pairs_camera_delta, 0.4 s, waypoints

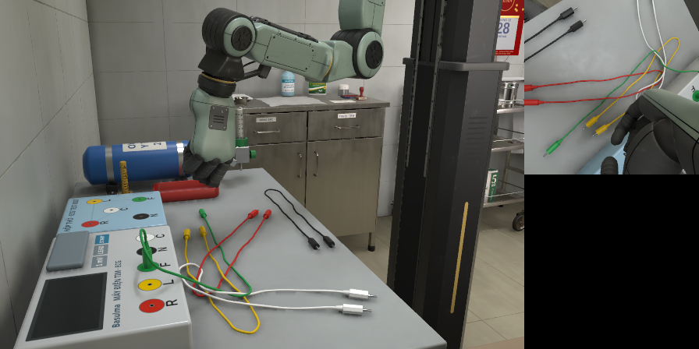R -123 -17 886, -48 46 75, 19 89 -42, 9, tips 22 36 129, 23 76 131, 8 53 90, -14 48 80. Base. Camera 385, 0 -96 -29

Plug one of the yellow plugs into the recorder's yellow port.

position x=-1 y=+27 z=+8 rotation rx=+4.1 ry=-14.4 rz=-20.7 thumb thumb_x=+0 thumb_y=+0 thumb_z=+0 index index_x=+0 index_y=+0 index_z=+0 middle middle_x=+0 middle_y=+0 middle_z=+0 ring ring_x=+0 ring_y=+0 ring_z=-1
